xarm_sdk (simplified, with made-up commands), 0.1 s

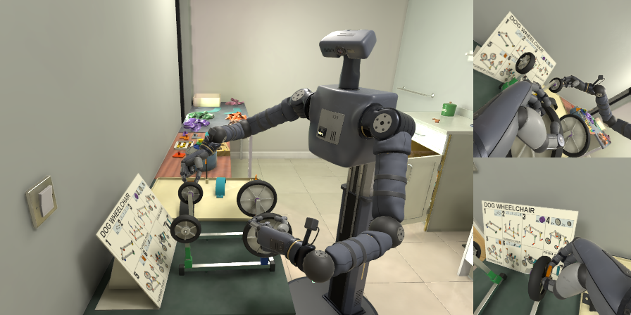R 621 -164 1029, 23 58 -78, 92 -39 -2, 8, tips 16 31 124, 16 63 125, 7 45 63, -10 43 56, -22 42 51. L 501 196 1044, -45 -89 1, -89 45 1, 19, tips 17 -23 106, 17 -70 108, 6 -44 75, -10 -41 66, -22 -39 60. Base. Camera 939 869 1523, -41 -84 -35, -90 44 1
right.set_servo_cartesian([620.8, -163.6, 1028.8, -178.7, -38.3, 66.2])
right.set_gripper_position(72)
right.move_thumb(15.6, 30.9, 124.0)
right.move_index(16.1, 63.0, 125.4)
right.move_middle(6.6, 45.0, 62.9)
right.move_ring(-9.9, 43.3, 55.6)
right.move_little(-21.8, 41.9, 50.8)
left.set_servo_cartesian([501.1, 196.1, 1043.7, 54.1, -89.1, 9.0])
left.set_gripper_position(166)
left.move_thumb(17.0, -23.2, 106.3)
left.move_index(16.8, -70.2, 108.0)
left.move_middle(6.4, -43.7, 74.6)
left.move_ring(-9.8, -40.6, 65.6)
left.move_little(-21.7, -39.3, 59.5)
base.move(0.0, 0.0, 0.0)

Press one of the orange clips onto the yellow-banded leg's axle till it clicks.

right.set_servo_cartesian([620.6, -161.8, 1026.0, -178.6, -38.3, 63.4])
right.set_gripper_position(0)
right.move_thumb(17.7, 50.7, 117.2)
right.move_index(18.7, 43.7, 118.6)
right.move_middle(6.6, 44.5, 63.2)
right.move_ring(-10.1, 42.7, 55.7)
right.move_little(-21.4, 41.9, 50.9)
left.set_servo_cartesian([501.1, 196.4, 1043.7, 53.7, -89.1, 9.4])
left.set_gripper_position(171)
left.move_thumb(16.8, -23.6, 106.5)
left.move_index(17.1, -70.6, 108.1)
left.move_middle(6.5, -43.7, 74.8)
left.move_little(-21.5, -39.2, 59.6)
